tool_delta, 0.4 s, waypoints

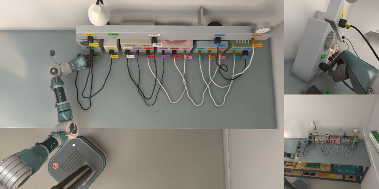R -295 1234 389, 50 74 45, 79 -60 13, 0, tips 15 41 121, 17 52 122, 7 44 66, -10 41 59, -21 41 53. Base. Camera 2125, 0 99 13, 100 0 0

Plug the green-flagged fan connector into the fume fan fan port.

R517496507501502500500t500497501i499504502m500500504r500500502l500500503 B500500500
